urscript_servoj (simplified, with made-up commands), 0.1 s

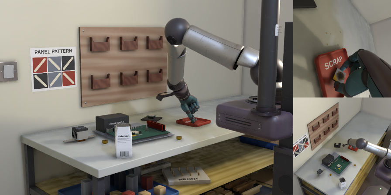R joints -34 67 -47 92 -2 27 51, 571 -117 21, -29 -30 -91, 71 -71 0, 17, tips 15 25 124, 15 68 125, 6 45 63, -10 43 56, -22 42 51. Torso joints 726. Base. Camera -819 1132 445, 81 -57 -17, -58 -82 0
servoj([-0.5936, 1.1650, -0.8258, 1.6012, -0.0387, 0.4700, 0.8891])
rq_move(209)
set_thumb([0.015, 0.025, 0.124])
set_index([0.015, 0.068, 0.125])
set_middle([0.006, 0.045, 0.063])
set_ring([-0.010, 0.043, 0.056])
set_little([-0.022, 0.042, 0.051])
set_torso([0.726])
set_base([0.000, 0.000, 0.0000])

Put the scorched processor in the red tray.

rq_move(249)
set_thumb([0.015, 0.028, 0.124])
set_index([0.015, 0.065, 0.125])
set_middle([0.006, 0.044, 0.063])
set_ring([-0.010, 0.043, 0.055])
set_little([-0.021, 0.041, 0.052])
set_base([0.000, 0.000, 0.0006])
